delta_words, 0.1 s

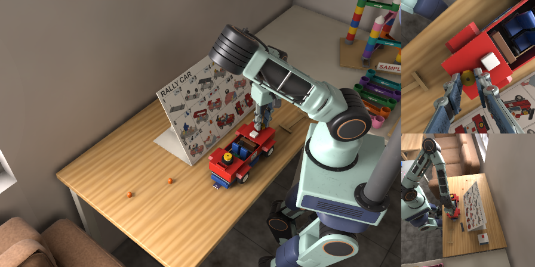R 231 1026 1026, 0 100 0, -88 0 -47, 24. Base. Camera 1138, 1 73 69, 100 -1 0

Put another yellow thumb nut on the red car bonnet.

R right 0 cw 28 close 9
